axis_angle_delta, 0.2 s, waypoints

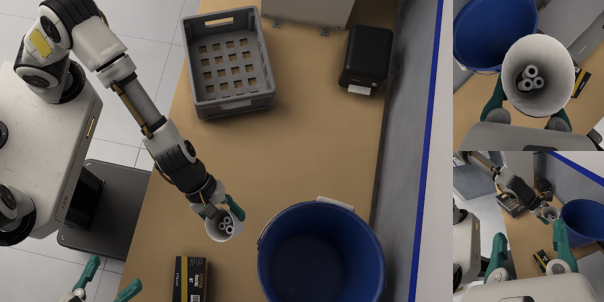R 412 -242 522, 28 87 -41, 96 -23 16, 72. L 558 -83 321, 59 -41 -69, -77 -53 -35, 51. Camera 631 -226 1273, -11 29 -95, 97 22 -4

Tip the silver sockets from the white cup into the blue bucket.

right position: 0.0 0.1 0.0; rotation: -0.49 -0.69 0.53 0.1
left position: 10.2 0.3 5.0; rotation: 0.58 -0.79 0.19 15.1; gripper: 4.9
